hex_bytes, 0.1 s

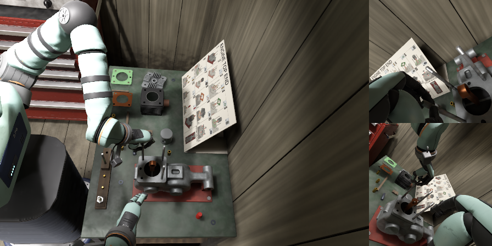R -41 715 147, 7 98 20, 35 -21 91, 81, tips 13 -10 103, 18 89 104, 3 90 105. L -34 779 368, 3 100 2, -89 4 -46, 0, tips 16 -31 90, 15 -46 92, 5 -37 59. Base. Camera 1797, 11 85 52, 99 -13 0

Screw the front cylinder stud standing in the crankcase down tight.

8008008008008008000008008008008008008008008008008007FB7FD7FE833AD1FFF8008008008008008008017FF7ED800800800
